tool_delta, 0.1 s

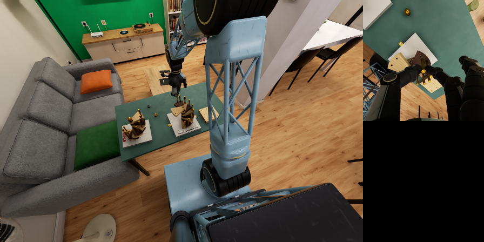R -32 615 657, 1 100 4, 36 -5 93, 5, tips 0 -16 175, 30 95 176, 0 13 177, -30 94 176. Base. Camera 1639, 0 83 56, 100 0 0

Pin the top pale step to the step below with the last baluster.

R503497500500500500495t500516493i500501500m500473486r500501499 B500500500
